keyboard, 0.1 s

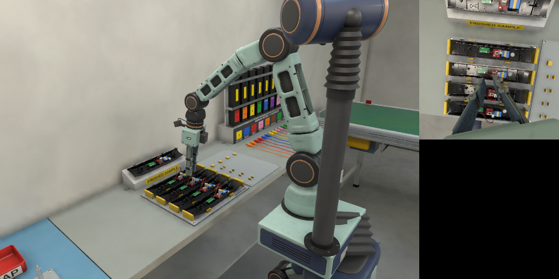R -93 547 1072, -14 99 7, 36 -2 93, 22. Base. Camera 1448, -1 37 93, 100 3 0

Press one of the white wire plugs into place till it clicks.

> a3 w4 q4 l1
